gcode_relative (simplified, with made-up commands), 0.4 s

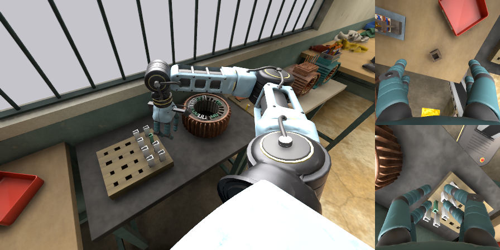R 407 -302 154, -3 -2 -100, -40 92 -1, 23, tips 18 -19 131, 19 20 131, -19 19 131, -19 -20 131. L 511 294 287, 0 0 -100, 0 -100 0, 112, tips 19 66 131, 19 -66 131, -19 -66 131, -19 66 131. Base. Head -49 46. Camera 106 -61 586, 45 -52 -72, -75 -66 0

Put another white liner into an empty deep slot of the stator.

T1 G91 G1 X3.7 Y78.2 Z-0.3 A1.1 B-1.2 C32.9 S23.6
T2 G91 G1 X0.0 Y0.8 Z-0.2
